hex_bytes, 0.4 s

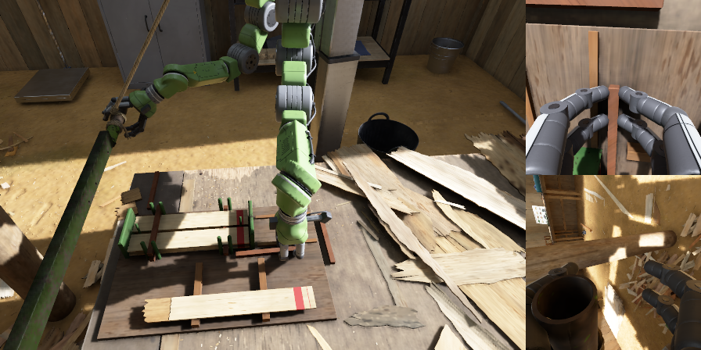R -492 620 901, -82 50 -30, 47 87 17, 73, tips 18 -46 147, 18 42 146, -18 42 146, -18 -45 146. L 60 688 454, -1 100 8, 11 9 -99, 9, tips 18 12 147, 18 -13 147, -18 -13 146, -18 12 147. Base. Camera 1438, 0 69 72, 100 0 0

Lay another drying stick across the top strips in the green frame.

8008008008008008006EB8008008008008008008008008008008008007C77C275F7FC7EC749FFF8007C97ED8008577D28008477E78007AD7DD800800800
